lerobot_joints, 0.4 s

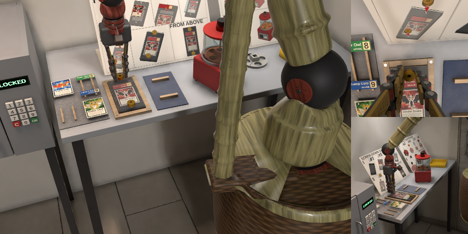R joints -40 28 31 78 0 43 29, 520 412 49, 0 0 -100, 18 -98 0, 22. Torso joints 244. Camera -567 368 775, 75 -10 -65, -13 -99 0
{"j1.pos": -39.9, "j2.pos": 27.9, "j3.pos": 31.0, "j4.pos": 77.7, "j5.pos": 0.3, "j6.pos": 42.9, "j7.pos": 29.5, "grip.pos": 17, "t1.pos": 243.9}

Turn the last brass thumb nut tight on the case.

{"j1.pos": -39.9, "j2.pos": 28.1, "j3.pos": 30.9, "j4.pos": 77.6, "j5.pos": 0.1, "j6.pos": 43.0, "j7.pos": 80.6, "grip.pos": 14, "t1.pos": 243.9}
